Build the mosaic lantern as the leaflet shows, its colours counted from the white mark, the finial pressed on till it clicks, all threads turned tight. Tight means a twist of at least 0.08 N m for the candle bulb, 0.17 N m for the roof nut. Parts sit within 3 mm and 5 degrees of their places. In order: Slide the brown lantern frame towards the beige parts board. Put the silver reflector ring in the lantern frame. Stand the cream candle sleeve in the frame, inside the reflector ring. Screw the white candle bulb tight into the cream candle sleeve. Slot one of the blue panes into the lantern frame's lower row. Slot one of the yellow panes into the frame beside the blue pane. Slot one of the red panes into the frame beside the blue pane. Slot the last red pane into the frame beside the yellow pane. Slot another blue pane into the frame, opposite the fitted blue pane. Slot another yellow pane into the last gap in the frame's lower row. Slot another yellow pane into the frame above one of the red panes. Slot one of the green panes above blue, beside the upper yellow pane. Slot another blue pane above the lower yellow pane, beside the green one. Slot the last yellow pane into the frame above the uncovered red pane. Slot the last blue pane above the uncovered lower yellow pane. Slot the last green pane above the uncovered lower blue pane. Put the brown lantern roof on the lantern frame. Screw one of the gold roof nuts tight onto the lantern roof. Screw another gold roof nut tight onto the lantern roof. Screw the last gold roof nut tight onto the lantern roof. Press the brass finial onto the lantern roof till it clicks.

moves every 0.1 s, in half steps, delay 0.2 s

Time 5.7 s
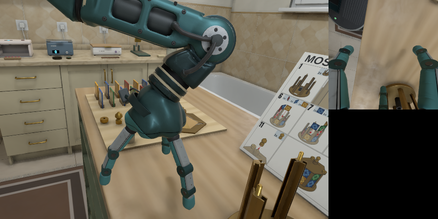C522 R500560333500600500597500524148t500416653i573542653m427542653e456478334

R503504501
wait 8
R504504494500498500500
R506506472504492498500t500506500i495497500m505497500
R506510446509482496500t500512500i490494500m510494500
R504512414512472493500t500511500i490494500m510494500
R498510390513466490500t500509500i491495500m509495500
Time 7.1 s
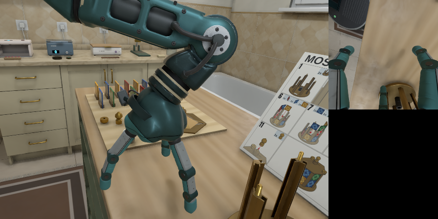C522 R500561328501600503595498530140t500422653i568539653m432539653e455480331

R492504380514464486500t500506500i491495500m509495500
R481498380513464484500t500505500i491495500m509495500
R470490385510466483500t500505500i491495500m509495500
R462484386508470482500t500507500i491495500m509495500
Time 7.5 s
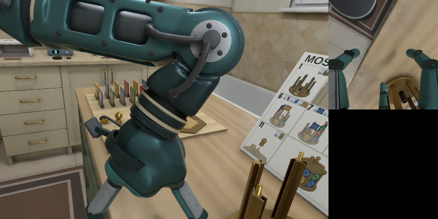C522 R499561305508599514585486551115t500432653i556532653m444532653e445490318

R455480386508472482500t500508500i497498500m503498500
R451476386508472482500t500508500i496498500m504498500
R450474384508472482500t500508500i497498500m503498500
R452474383507472480500t500502500i490494499m510494499
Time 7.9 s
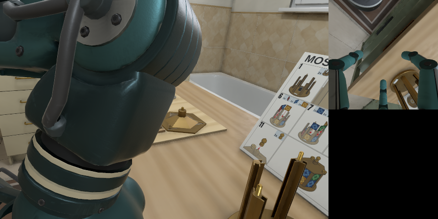C522 R490556281517596523569472566099t500441653i549529653m451529653e433498308

R452476383507472480500t500498500i499499500m501499500
R453476385505474481500t500501500
R455476386505476481500
R460476391502476480500
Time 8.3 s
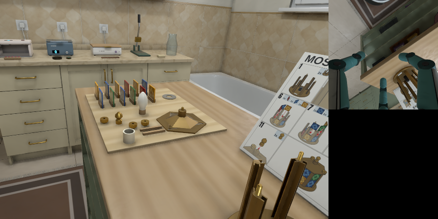C522 R480551258525591532550459576091t500443653i545526653m455526653e425498296

R465482409501480482500
R473486429501484487500
R483492453501490491500
R490496471500494494500
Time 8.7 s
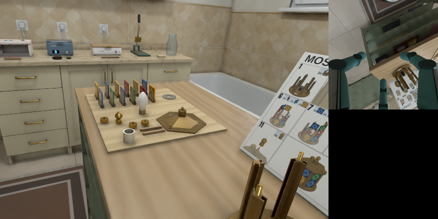C522 R473546239531587539533452581092t500445653i547527653m453527653e421492283

R495500489
hold
hold
hold
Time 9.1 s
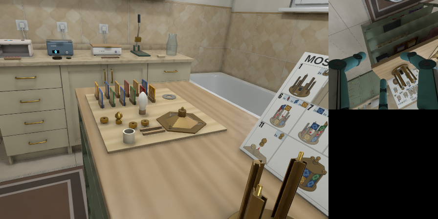C522 R471545235532586540529451582092t500445653i547527653m453527653e420491281

hold
hold
hold
R502504499
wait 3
B500500502
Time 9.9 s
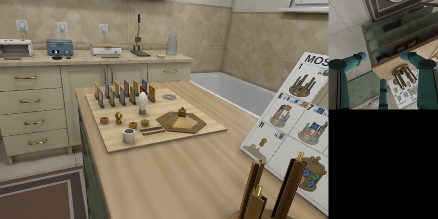C522 R472545235532586539530451582092t500445653i547527653m453527653e420491281

B500500508
B500500517
B500500528
R502502504 B500500537
B500500546
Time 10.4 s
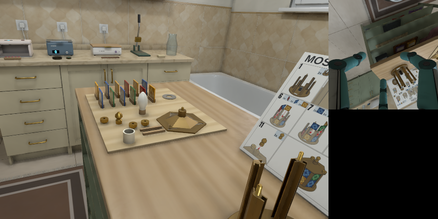C522 R474545238531586540527451583092t500445653i547527653m453527653e422491283

B500500553
B500500560
B500500566
R501504502 B500500572
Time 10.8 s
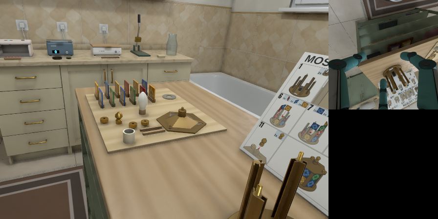C522 R485545254525586544515451586092t500445653i547527653m453527653e428491292

B500500578
R501502502 B500500582
B500500584
B500500586
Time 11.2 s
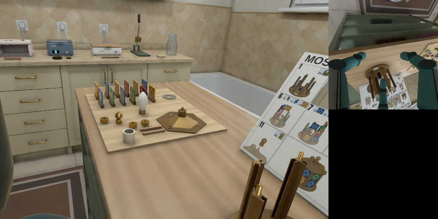C522 R497545281515586549497451587092t500445653i547527653m453527653e433491306

B500500587
B500500587
B500500585
B500500582
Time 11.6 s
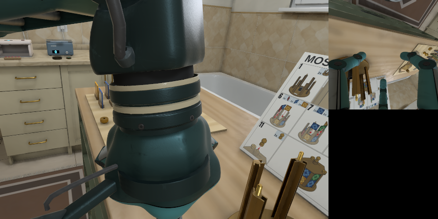C522 R504545314503586551476451584092t500445653i547527653m453527653e436491323

B500500578
B500500575
B500500569
B500500563
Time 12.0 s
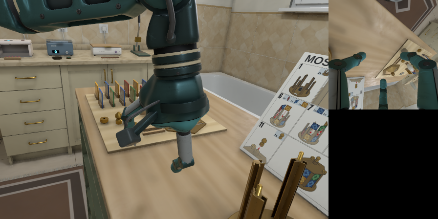C522 R503545347491586550457451576092t500445653i547527653m453527653e435491339

B500500555
B500500547
R501502497 B500500539
B500500530
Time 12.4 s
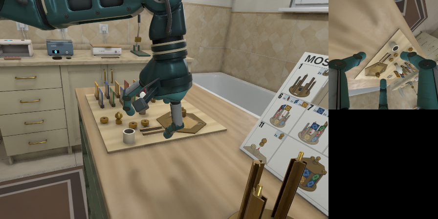C522 R497545370482586548444451567092t500445653i547527653m453527653e431491350

B500500521
R502502499 B500500511
B502500500
B508500487
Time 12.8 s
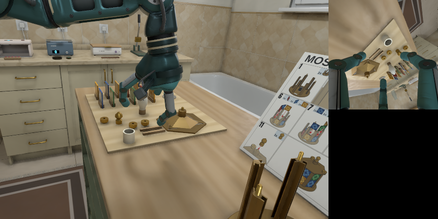C522 R493545380479586546439451563092t500445653i547527653m453527653e430491354

R502504499 B516500471
R503504501 B524499457
R503504503 B531498444
B538498434
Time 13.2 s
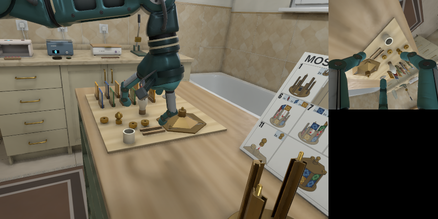C522 R497545377481586547442451565092t500445653i547527653m453527653e433491355

R502504499 B542497428
R502504499 B544497424
B545497422
B544497425
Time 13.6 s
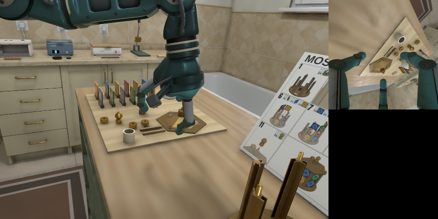C522 R509545366490586550456451576092t500445653i547527653m453527653e443491357

B541497429
B536498438
B530498449
B522499462
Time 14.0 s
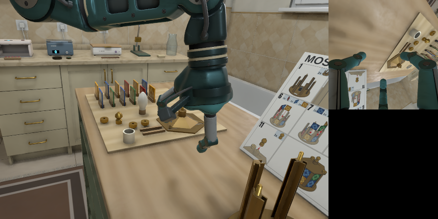C522 R521545352501586551473451583092t500445653i547527653m453527653e453491357

B514499476
R497500499
R498500501
hold
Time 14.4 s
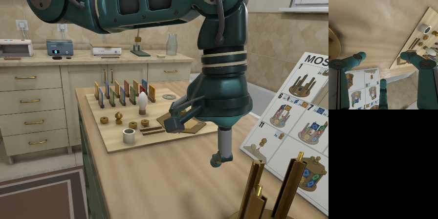C522 R525546345506586550481451585092t500445653i547527653m453527653e457491356

hold
hold
hold
R512484482485490495500t500503500i498499500m502499500
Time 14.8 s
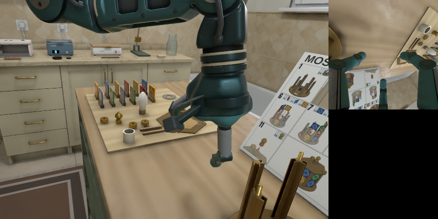C522 R524545345506586550481451585092t500445653i547527653m453527653e457491356

R525462460468480490500t500508500i493496500m507496500
R538442439453468485500t500511500i490494500m510494500
R544434428442462485500t500512500i490494500m510494500
R549436424437458489500t500512500i489494500m511494500
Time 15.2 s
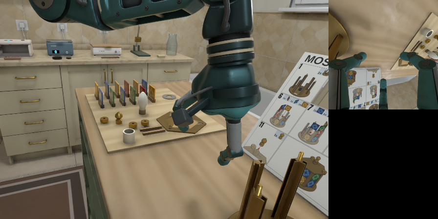C522 R528540339506592538471465589083t500450653i543525653m457525653e459490357

R548448426439458493500t500513500i489494500m511494500
R537484442452468498500t500505499i495497499m505497499
R523518460467478498500t500513496i484491494m516491494
R511534480484488498500t500503500i497498500m503498500
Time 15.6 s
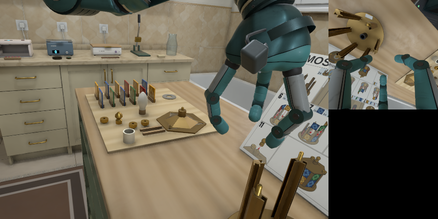C522 R537528323507600498444505583054t500466653i531518653m469518653e462487359

R503530492t500509498i489494497m511494497
R500518500t500497501i504502502m496502502
Rt500497501
hold
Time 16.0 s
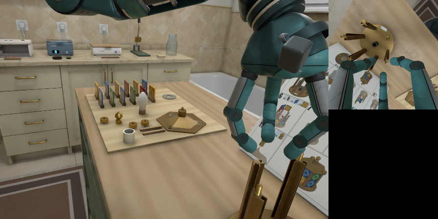C522 R539533319508599489438514577035t500473651i522513651m478513651e462487360

Ri503502501m497502501
hold
hold
R494524502t500505500i497498500m503498500
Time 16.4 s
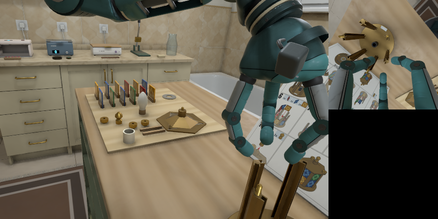C522 R539534319508599489438514577045t500469652i527515652m473515652e461488360

R492548506498498501500
R492570506t500505500i496498500m504498500
R499574503500500500500t500505500i496498500m504498500
R500576500t500505500
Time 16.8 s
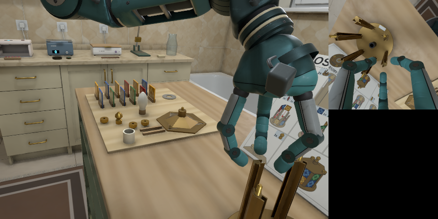C522 R538541320508599488437514577038t500474652i524514652m476514652e460490361

R501566497t500505500i496498500m504498500
R502548499t500505500i496498500m504498500
R502528499t500505500
R501514502t500505500i496498500m504498500
